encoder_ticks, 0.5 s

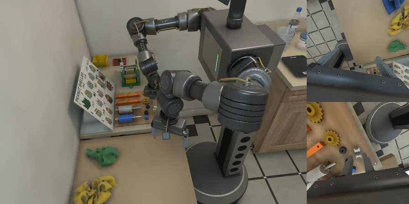R joints 86 14 -118 114 -64 -15 120, 397 -121 59, 0 0 -100, -93 37 0, 29. L joints 136 49 -130 132 -69 19 -136, 401 340 313, 0 0 -100, 84 -54 0, 110. Torso joints 849. Base. Camera 508 874 1059, -7 -71 -70, -99 16 -6
3030,2207,701,3350,1314,1878,3409,29,3596,2608,568,3553,1265,2263,498,110,849,0,0,2048

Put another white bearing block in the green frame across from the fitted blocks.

2976,2203,684,3295,1339,1844,3366,29,3597,2609,567,3554,1264,2262,497,110,849,0,0,2048
